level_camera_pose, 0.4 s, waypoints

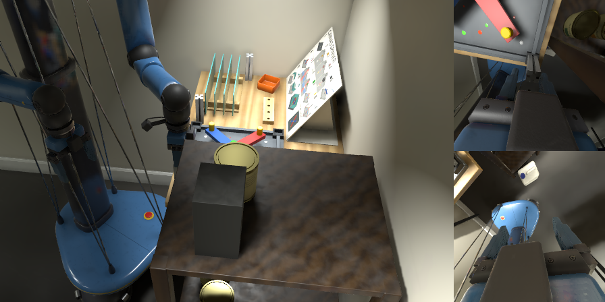R -403 854 830, 12 99 -8, -55 0 -84, 94. L -121 888 909, 0 100 0, -9 0 -100, 45. Base. Camera 1043, 2 69 73, 100 -2 0
R399713457512599492445500416094 L470722477500600500491500400045 B500500500

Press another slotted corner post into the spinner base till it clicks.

R399714458 L484719515505600502526500403048
